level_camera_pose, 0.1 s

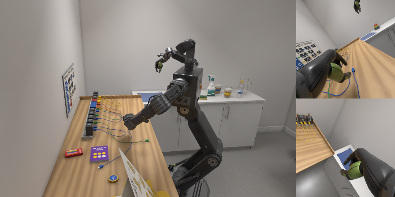R 110 451 1958, -5 100 -2, -61 -2 79, 7, tips 15 31 125, 15 63 125, 7 44 74, -10 40 66, -21 39 59. L -98 696 1339, -2 83 55, 20 54 -81, 13, tips 15 -27 125, 15 -67 126, 6 -43 74, -10 -40 66, -21 -40 60. Base. Camera 781, 1 35 94, 100 -3 0
R527613740495600498439498579007t500500500i500500500m500500500r500500500l500500500 L475674585498583555520554419013t500500500i500500500m500500500r500500500l500500500 B500500500

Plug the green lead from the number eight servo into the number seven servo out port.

Ri500501500m500500499l500500499 L481674580514586550524546415012l499500499
